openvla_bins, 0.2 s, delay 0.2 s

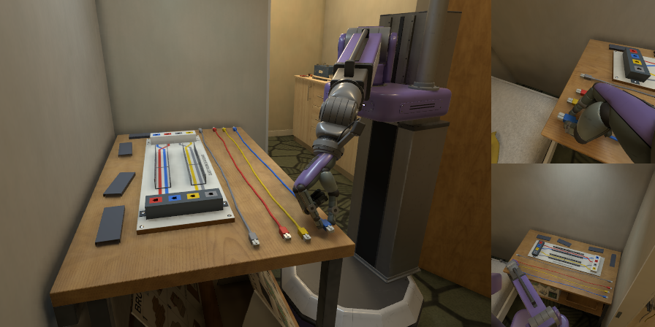R 158 113 651, 31 94 -12, -95 29 -14, 0, tips 15 37 122, 16 62 122, 7 33 75, -8 29 68, -17 31 60. Base. Camera 349, 0 -94 -35

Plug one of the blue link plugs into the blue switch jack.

128 127 126 136 136 103 1 128 127 129 127 129 128 128 128 128 128 128 128 128 128 128 128 128 128
